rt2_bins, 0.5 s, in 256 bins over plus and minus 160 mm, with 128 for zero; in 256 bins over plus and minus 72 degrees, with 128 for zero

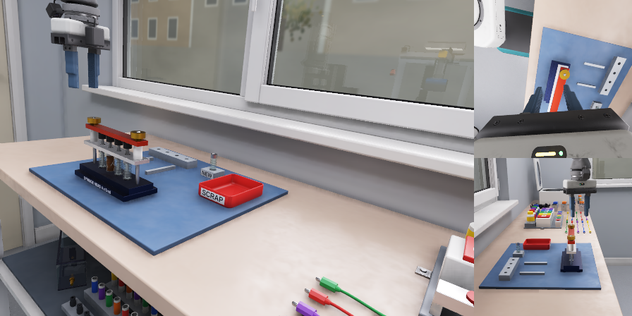R 420 -159 234, 1 0 -100, 96 27 1, 42. Base. Camera 69 -847 284, 78 57 -26, 61 -79 10

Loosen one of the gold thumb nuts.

0 139 134 106 129 128 37 158 128 128 128
